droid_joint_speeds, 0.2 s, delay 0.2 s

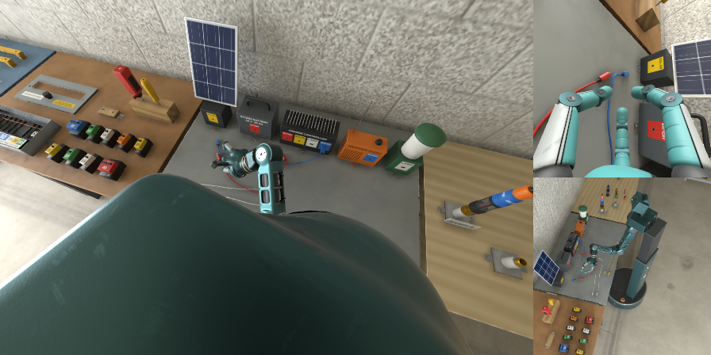R joints -46 8 107 48 -101 26, 291 426 74, 17 82 -54, 91 8 42, 33, tips 0 -25 153, 21 12 152, -22 12 152. Torso joints 646. Base. Head 41 64. Camera 76 41 720, 33 29 -90, 66 -75 0

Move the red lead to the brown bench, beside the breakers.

[0.01, -0.01, 0.01, 0.00, 0.00, -0.01, 0.79, 0.000, 0.010, -0.005, -0.007, -0.004, -0.001, 0.006, -0.001, -0.001, 0.000, 0.000, 0.000, 0.00, 0.00, 0.00]
